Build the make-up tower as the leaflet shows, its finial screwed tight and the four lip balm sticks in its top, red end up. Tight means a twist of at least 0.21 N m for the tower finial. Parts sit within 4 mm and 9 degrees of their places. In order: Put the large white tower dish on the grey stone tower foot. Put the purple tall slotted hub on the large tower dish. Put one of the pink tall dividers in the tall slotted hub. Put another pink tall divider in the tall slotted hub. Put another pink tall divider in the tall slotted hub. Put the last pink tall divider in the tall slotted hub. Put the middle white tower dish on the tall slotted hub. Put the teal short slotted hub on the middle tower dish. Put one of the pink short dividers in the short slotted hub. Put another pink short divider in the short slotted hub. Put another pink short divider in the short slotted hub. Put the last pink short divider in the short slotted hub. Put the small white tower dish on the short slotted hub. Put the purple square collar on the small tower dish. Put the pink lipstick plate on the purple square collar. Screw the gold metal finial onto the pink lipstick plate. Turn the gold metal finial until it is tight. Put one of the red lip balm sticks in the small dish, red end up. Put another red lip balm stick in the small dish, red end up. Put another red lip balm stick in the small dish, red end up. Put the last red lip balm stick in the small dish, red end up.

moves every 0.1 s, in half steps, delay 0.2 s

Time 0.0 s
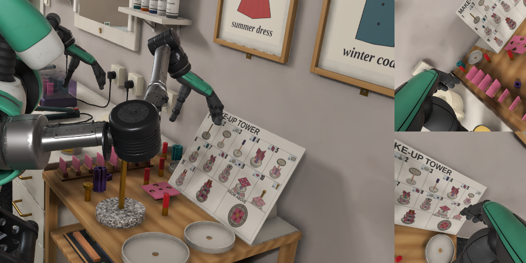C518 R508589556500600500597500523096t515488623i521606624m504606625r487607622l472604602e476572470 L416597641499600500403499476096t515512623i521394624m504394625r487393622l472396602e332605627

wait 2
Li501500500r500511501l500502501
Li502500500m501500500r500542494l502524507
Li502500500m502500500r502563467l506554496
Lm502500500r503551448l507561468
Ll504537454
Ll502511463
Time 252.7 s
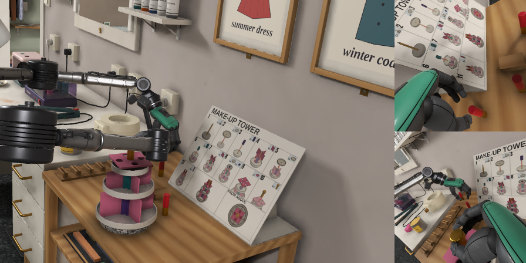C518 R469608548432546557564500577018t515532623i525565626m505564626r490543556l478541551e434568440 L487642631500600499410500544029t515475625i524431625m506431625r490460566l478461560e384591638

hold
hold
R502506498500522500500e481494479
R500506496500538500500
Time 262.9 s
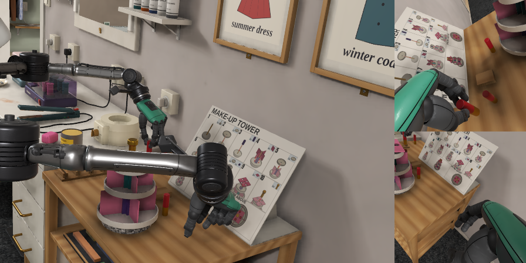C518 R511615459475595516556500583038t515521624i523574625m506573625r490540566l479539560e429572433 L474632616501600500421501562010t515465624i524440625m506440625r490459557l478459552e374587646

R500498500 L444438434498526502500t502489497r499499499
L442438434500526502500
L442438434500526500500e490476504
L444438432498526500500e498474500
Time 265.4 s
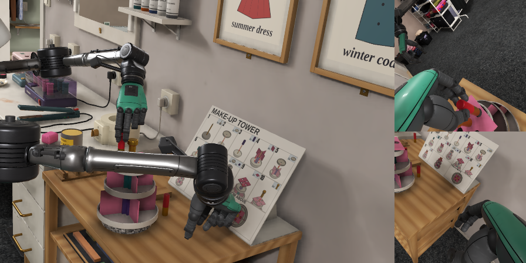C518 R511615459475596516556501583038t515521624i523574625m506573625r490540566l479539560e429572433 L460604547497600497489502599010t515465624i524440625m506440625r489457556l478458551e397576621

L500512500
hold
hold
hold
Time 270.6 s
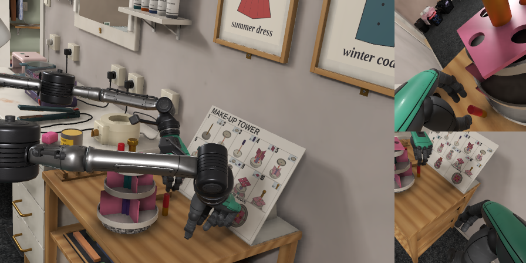C518 R511615459475596516556501583038t515521624i523574625m506573625r490540566l479539560e429572433 L494644564499600500460500591030t515476625i524431626m506431625r490460566l478461559e405590601

L500530500
L500528500
L500518500
hold
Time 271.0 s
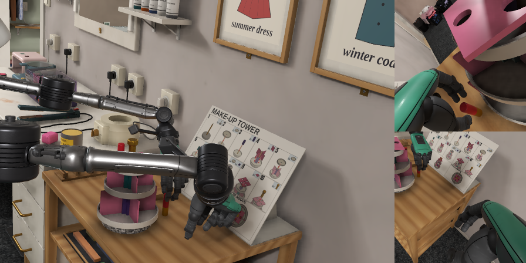C518 R511615459475596516556501583038t515521624i523574625m506573625r490540566l479539560e429572433 L494651564500600499460500592030t515476625i524431626m506431625r490460566l478461559e405594598

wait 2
Lt500494500i500506500m501505500
hold
Lt500494500i500506500m500505500
Lt500495500i500506500m500505500
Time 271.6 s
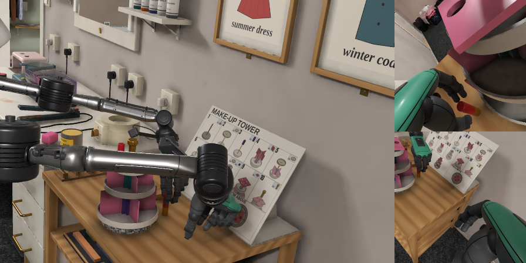C518 R511615459475596516556501583038t515521624i523574625m506573625r490540566l479539560e429572433 L494652564500600499460500592028t515475625i524432626m506432625r490460566l478461559e406595597

Lt500495500i500506500m500505500
Lt500495500i500506500m500505500
Lt500499499i500502499m500505500
Lt501497499i499503499m500501500
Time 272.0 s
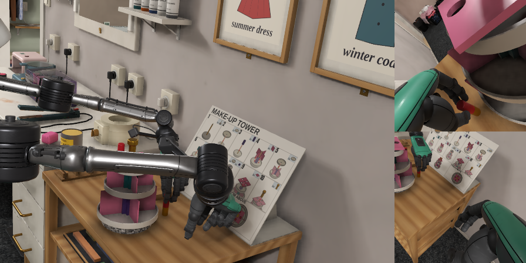C518 R511615459475596516556501583038t515521624i523574625m506573625r490540566l479539560e429572433 L494652564500600499460500592014t515468625i524439626m506439625r490460566l478461559e406595597

Lt501492498i499504499m500501499r500500499
Lt501487497i499506499m500503498r500500497l501499498
L498486500t501489497
L498466500r500500497l501499497
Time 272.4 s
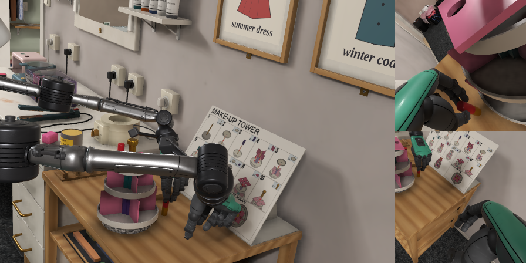C518 R511615459475596516556501583038t515521624i523574625m506573625r490540566l479539560e429572433 L494652564500600499460500592012t515468625i524441626m507441626r490460566l478461559e406595597

L500442500i498506498r500500497
L500426500t502490497l500500498
L500416500m499505498r500500497l500500498
L498412498i499507498l500500498
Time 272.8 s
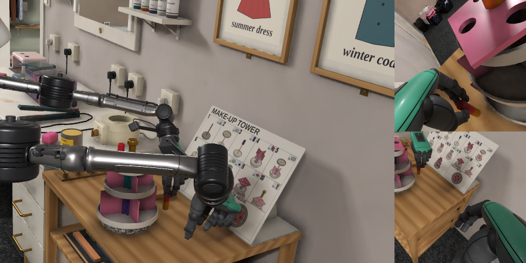C518 R511615459475596516556501583038t515521624i523574625m506573625r490540566l479539560e429572433 L494646564500600500460500592010t514466625i524441626m507440625r490460562l479460556e405592600

L498410500r500499497l500499498
L498408500t502489497i499507497r500499497l500499498e502450494
L498408498l500499498e502448486
L498408498r500499498l500499498
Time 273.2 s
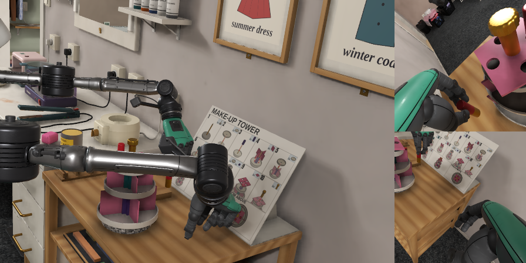C518 R511615459475596516556501583038t515521624i523574625m506573625r490540566l479539560e429572433 L494627564500600500460500592010t514466625i524441626m506441625r490459559l478460554e406584601

L486418490t502488497
L463432477500502500500
L443450466500504500500t502487496i498507498r499499499
L427464456498506500500e470488575
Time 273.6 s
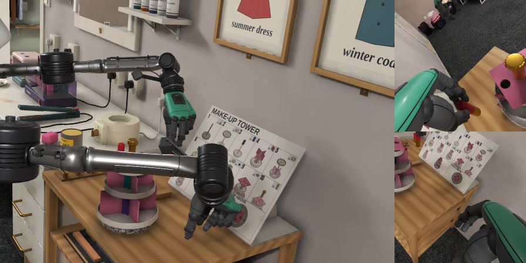C518 R511615459475596516556501583038t515521624i523574625m506573625r490540566l479539560e429572433 L493608563500600500460500592010t514466625i524441626m506441625r490458556l478458551e405574600

L429484456i498508498m500505498
L447506468500504502500t502488496r500499500
L469516479
L488512490
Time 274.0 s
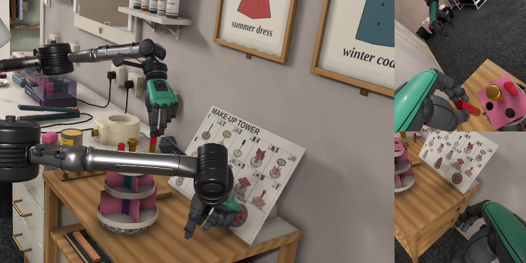C518 R511615459475596516556501583038t515521624i523574625m506573625r490540566l479539560e429572433 L479601555500600500463500593010t514466625i524441626m506441625r490458556l478458551e400571614

hold
L500500502498500500500
hold
L498500500
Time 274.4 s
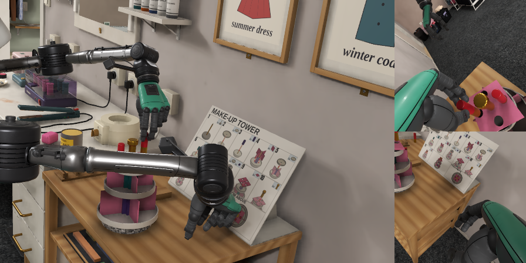C518 R511615459475596516556501583038t515521624i523574625m506573625r490540566l479539560e429572433 L475603552500600500464500593010t514466624i524441626m506441625r490457556l478458551e399572617

hold
hold
L500500504494500500500
L498504506488500500500
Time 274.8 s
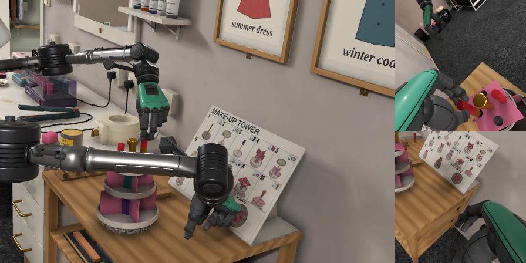C518 R511615459475596516556501583038t515521624i523574625m506573625r490540566l479539560e429572433 L475603552500600499464500593010t514466624i524441626m506441625r490457556l478458551e399573617

L498508506
L498510504
L498510500
L498512498
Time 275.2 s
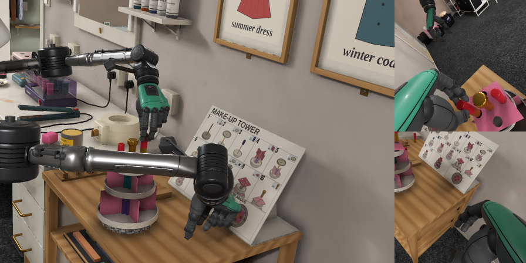C518 R511615459475596516556501583038t515521624i523574625m506573625r490540566l479539560e429572433 L475604553500600494464505593010t514466624i524441626m506441625r490457556l478458551e398575619

hold
L500502500
hold
hold
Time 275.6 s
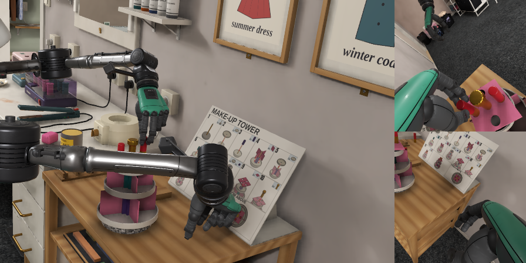C518 R511615459475596516556501583038t515521624i523574625m506573625r490540566l479539560e429572433 L475606553499600494464505593010t514466624i524441626m506441625r490457556l478458551e398576620

L500508500
L502518500500500502500
L502522502
L500520502
hold
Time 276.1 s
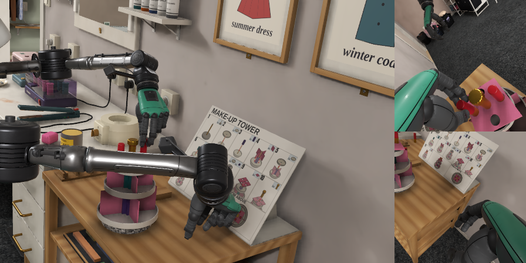C518 R511615459475596516556501583038t515521624i523574625m506573625r490540566l479539560e429572433 L475608553499600494464505593010t514466624i524441626m506441625r490457556l478458551e398577620

L498502500
hold
hold
Lt502491498i499506498m500504498
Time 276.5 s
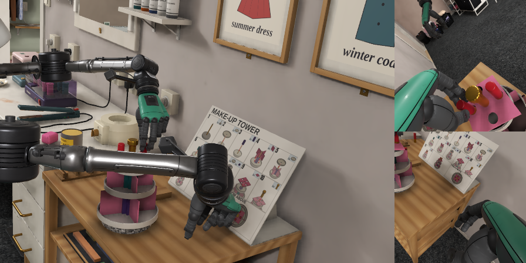C518 R511615459475596516556501583038t515521624i523574625m506573625r490540566l479539560e429572433 L475610553499600494464505593010t514466624i524441626m506441625r490457556l478458551e398579620

Lt501497499i500502499m500501499
Lt500501500i500499500m500499500
Lt500501500i500498500m500498500
Lt500502500i499498500m500498500
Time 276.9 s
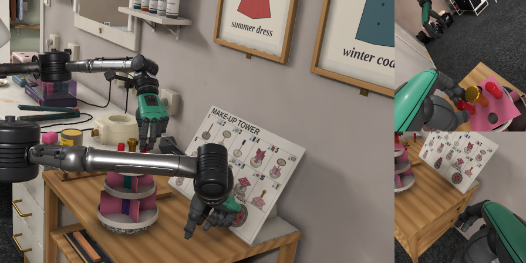C518 R511615459475596516556501583038t515521624i523574625m506573625r490540566l479539560e429572433 L475611553499600494464505593012t514467625i525441626m506440625r490457556l478458551e398579620

Lt500502500i499498500m500497500
Lt500505500i499493500m500495500r500501501l500501501
Lt501507499i500491499m500492500r500500503l500500503
Lr500502506l500501504
Lt501504500i500497500r500501503l501502506
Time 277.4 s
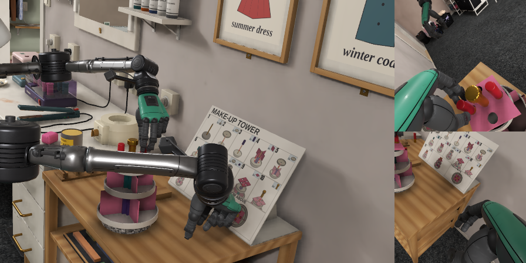C518 R511615459475596516556501583038t515521624i523574625m506573625r490540566l479539560e429572433 L475611553499600494464505593021t514471625i523435626m506436625r490457557l478459552e398579620

Lr500503504
Lr500502504l500500502
L500494500l500500502
L500470500t500499500e502478494
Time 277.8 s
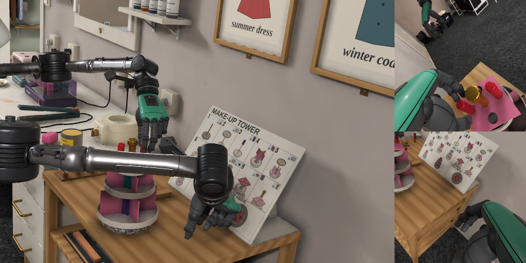C518 R511615459475596516556501583038t515521624i523574625m506573625r490540566l479539560e429572433 L475611553499600494464505593031t515476624i524430626m506431625r490460562l478461558e398579620

L502446504500498500500r500499501
L521452525502490500500r500499501l501501501
L540480553502480500500
L548510573502472500500
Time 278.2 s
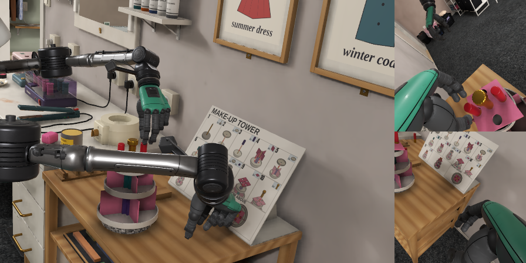C518 R511615459475596516556501583038t515521624i523574625m506573625r490540566l479539560e429572433 L476603554499600494463505593030t515476624i524430626m506430625r490460565l478461559e398575619

L544532583502468500500
L525550583502468500500e479514539
L502560580502468500500e466518557
L486566578502468500500e456522565
